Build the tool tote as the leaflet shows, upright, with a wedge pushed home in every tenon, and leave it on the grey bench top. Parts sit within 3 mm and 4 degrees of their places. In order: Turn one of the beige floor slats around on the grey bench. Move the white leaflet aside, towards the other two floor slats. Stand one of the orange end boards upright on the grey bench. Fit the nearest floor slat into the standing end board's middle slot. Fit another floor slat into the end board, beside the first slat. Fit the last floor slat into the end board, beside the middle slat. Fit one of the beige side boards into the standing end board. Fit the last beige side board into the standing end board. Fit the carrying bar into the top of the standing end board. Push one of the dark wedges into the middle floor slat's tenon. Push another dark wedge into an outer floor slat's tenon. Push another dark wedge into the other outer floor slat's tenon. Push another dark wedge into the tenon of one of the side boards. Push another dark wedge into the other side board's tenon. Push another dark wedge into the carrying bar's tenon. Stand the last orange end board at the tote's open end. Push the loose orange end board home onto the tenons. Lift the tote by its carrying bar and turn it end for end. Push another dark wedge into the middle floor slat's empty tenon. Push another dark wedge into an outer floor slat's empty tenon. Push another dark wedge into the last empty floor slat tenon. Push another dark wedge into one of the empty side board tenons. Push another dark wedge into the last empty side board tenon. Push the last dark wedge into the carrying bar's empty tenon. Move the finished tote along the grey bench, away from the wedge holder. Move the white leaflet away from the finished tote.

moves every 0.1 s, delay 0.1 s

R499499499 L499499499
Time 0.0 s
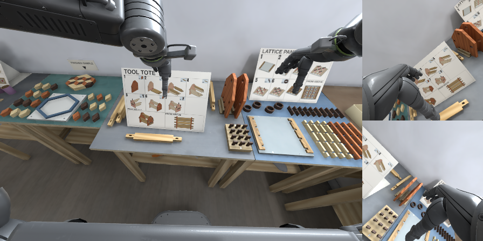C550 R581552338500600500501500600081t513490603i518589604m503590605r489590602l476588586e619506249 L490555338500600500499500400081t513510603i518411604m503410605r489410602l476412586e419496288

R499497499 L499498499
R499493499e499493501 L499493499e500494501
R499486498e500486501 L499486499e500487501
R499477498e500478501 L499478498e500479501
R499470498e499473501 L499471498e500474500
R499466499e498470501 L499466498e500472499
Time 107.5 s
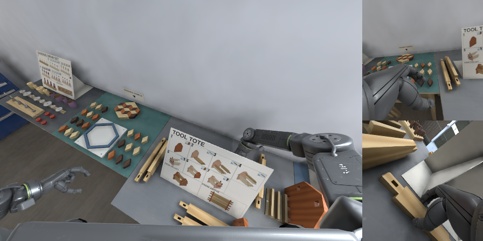C550 R573675320481598509456500410032t513515604i519559605m505559605r492534551l483533547e601577290 L408628284551586499497500400042t513488605i520433605m505433605r492466555l482467550e380544205

hold
Rr499500498l500500498
Rl501499500
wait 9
R500490499
R500480499
R498465500
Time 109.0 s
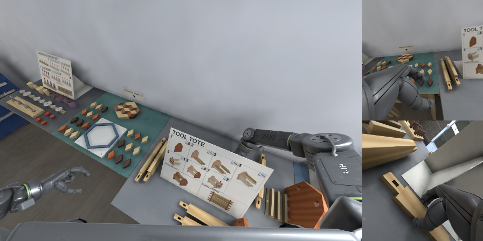C550 R573675320481598509456500410032t513515604i519559605m505559605r491534549l483532546e601577290 L408628284551586499497500400042t513488605i520433605m505433605r492466555l482467550e380544205

R494452501e520466497
R489441502e521461496
R486435502e519460496
R483432502e517462494
R482431502e513464495
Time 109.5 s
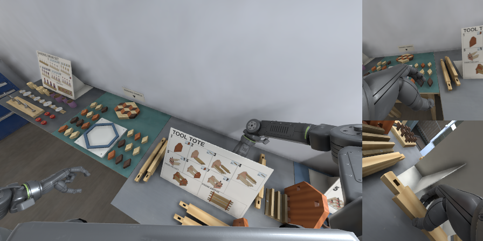C550 R570653321482598510456501410032t513515604i519559605m505559605r491534549l483532546e611560288 L408628284551586499497500400042t513488605i520433605m505433605r492466555l482467550e380544205

R482431502e511466494
R482432502e509469494
R483435502e506472496
R484438502e504475496
R484439502e501475499
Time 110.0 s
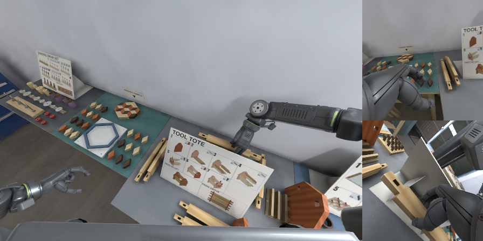C550 R563628322482598510456501410032t513515604i519559605m505559605r491534549l483532546e614550286 L408628284551586499497500400042t513488605i520433605m505433605r492466555l482467550e380544205

R483440500e498470501
R479441492e499468498
R474445481e501473495
R471461465e505481490
R469479451e508490487
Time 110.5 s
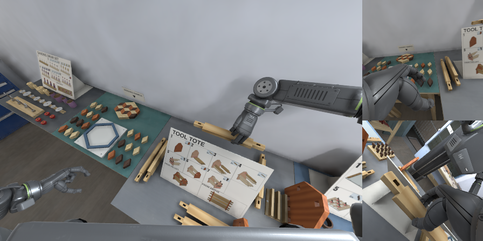C550 R555604320482598509456500410032t513515604i519559605m505559605r491534549l483532546e615538284 L408628284551586499497500400042t513488605i520433605m505433605r492466555l482467550e380544205

R470497441
R470507437
R471512436
R472514437
R476512444
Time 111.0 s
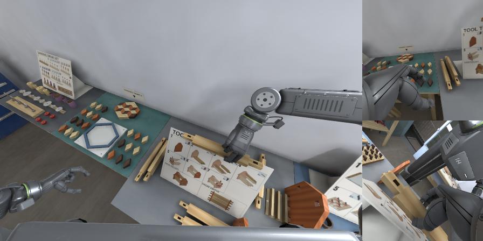C550 R542602297482598510456501410032t513515604i519559605m505559605r491534549l483532546e618537280 L408628285551586499497500400042t513488605i520433605m505433605r492466555l482467550e380544206

R481510454
R488506470
hold
hold
hold
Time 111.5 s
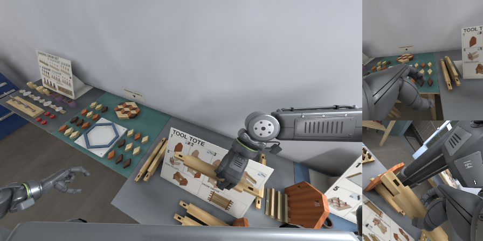C550 R536605283482598509456501410032t513515604i519559605m505559605r491534549l483532546e618539280 L408628285551586499497500400042t513488605i520433605m505433605r492466555l482467550e380544206

hold
hold
hold
R500500498
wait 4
B497505496
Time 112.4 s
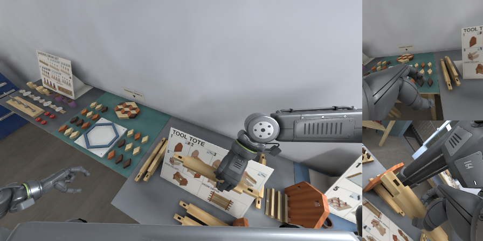C550 R536605282481598509456500410032t513515604i519559605m505559605r491534549l483532546e618539280 L408628285551586499497500400042t513488605i520433605m505433605r492466555l482467550e380544206

B493513490
B488522483
B483530477
B479538471
B476545466
